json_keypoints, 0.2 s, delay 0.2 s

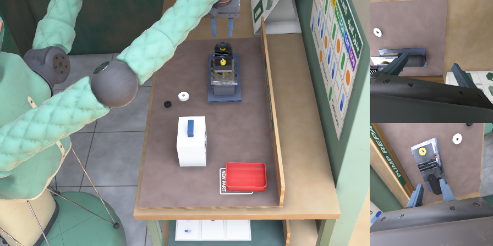R 665 460 233, -1 0 -100, -98 -18 1, 42. L 534 619 237, 0 0 -100, 0 100 0, 110. Camera 1005 -724 1125, -28 62 -73, 95 31 -9
{"right": {"points": [665.5, 460.1, 353.2, 694.8, 465.6, 233.0, 634.3, 454.4, 233.5]}, "left": {"points": [534.3, 619.0, 357.3, 534.0, 683.8, 237.3, 534.1, 553.8, 237.4]}}

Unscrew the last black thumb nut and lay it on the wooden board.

{"right": {"points": [663.9, 461.6, 340.2, 694.2, 465.2, 220.1, 633.2, 456.9, 220.2]}, "left": {"points": [533.2, 619.5, 357.4, 533.1, 684.4, 237.3, 533.2, 554.4, 237.4]}}
